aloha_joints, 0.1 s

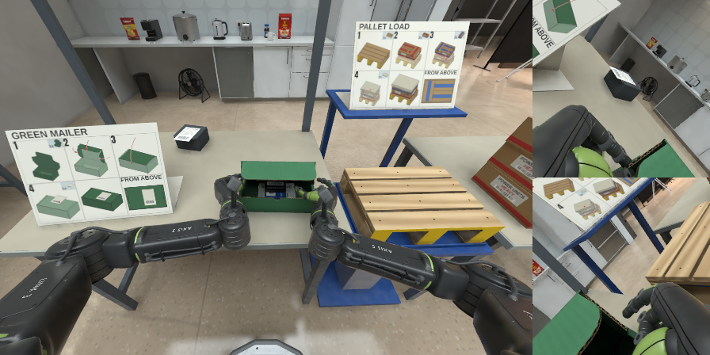R joints 43 39 -73 118 -24 -84 166, 543 -133 116, 85 45 -28, 46 -89 -2, 45, tips 15 7 125, 14 92 123, 7 43 69, -10 41 61, -22 40 55. L joints 56 29 -83 111 -18 -93 173, 563 81 130, 87 -42 -26, -42 -91 4, 0, tips 14 -38 125, 16 -52 126, 6 -45 62, -10 -43 56, -22 -42 51. Torso joints 382. Base. Head 0 43. Camera 105 0 556, 73 0 -68, 0 -100 0
[0.970, 0.503, -1.457, 1.941, -0.317, -1.624, 3.012, 0.00, 0.014, -0.038, 0.125, 0.016, -0.052, 0.126, 0.006, -0.045, 0.062, -0.010, -0.043, 0.056, -0.022, -0.042, 0.051, 0.752, 0.683, -1.272, 2.063, -0.416, -1.460, 2.899, 0.47, 0.015, 0.007, 0.125, 0.014, 0.092, 0.123, 0.007, 0.043, 0.069, -0.010, 0.041, 0.061, -0.022, 0.040, 0.055, 0.382, 0.000, 0.000, 0.000, -0.001, 0.749]

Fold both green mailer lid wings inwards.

[0.971, 0.502, -1.458, 1.938, -0.309, -1.618, 3.006, 0.00, 0.017, -0.052, 0.120, 0.019, -0.038, 0.120, 0.006, -0.045, 0.062, -0.011, -0.043, 0.056, -0.022, -0.042, 0.050, 0.655, 0.703, -1.207, 2.119, -0.467, -1.460, 2.862, 0.73, 0.015, -0.012, 0.124, 0.015, 0.104, 0.124, 0.007, 0.043, 0.073, -0.010, 0.039, 0.065, -0.021, 0.039, 0.058, 0.382, 0.000, 0.000, 0.000, 0.000, 0.749]
